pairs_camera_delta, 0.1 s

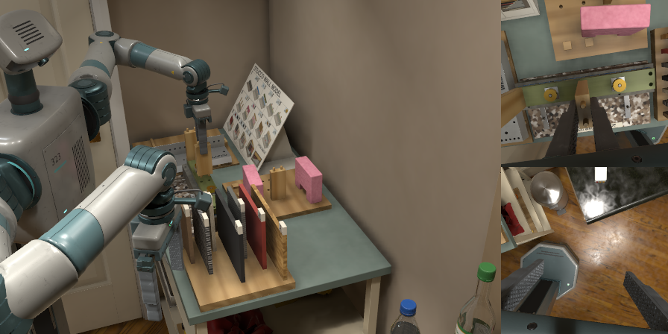R -157 226 1140, 3 86 51, -19 50 -84, 128. L -155 -60 1966, 4 86 51, 31 47 -83, 19. Base. Camera 1146, -4 -86 -51

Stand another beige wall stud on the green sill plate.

R: position x=+0 y=+0 z=+0 | L: position x=+0 y=+4 z=+2 rotation rx=-0.1 ry=+0.0 rz=+0.1 grip=-19 | base forward=+0 left=+0 turn_left=+0.0
